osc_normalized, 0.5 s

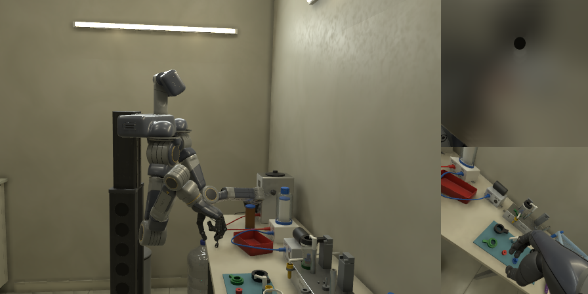R 270 -370 194, 1 0 -100, 99 16 1, 23, tips 15 28 124, 24 66 126, 7 66 125, -10 40 66, -21 40 59. L 478 482 45, 10 42 -90, 33 -87 -37, 7, tips 12 -40 123, 23 -61 126, 5 -61 127, -10 -43 56, -22 -42 51. Base. Camera 326 -1550 622, -2 99 -10, 100 3 2

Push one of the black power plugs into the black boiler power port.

[0.008, 0.002, -0.001, 0.000, 0.000, 0.000, 0.53, 0.000, 0.000, 0.000, 0.000, 0.000, 0.000, 0.000, 0.000, 0.000, 0.000, 0.000, 0.000, 0.000, 0.000, 0.000, -0.085, 0.027, 0.003, 0.000, 0.000, 0.000, 1.00, 0.000, 0.000, 0.000, 0.000, 0.000, 0.000, 0.000, 0.000, 0.000, 0.000, 0.000, 0.000, 0.000, 0.000, 0.000, 0.001, 0.000, -0.002]
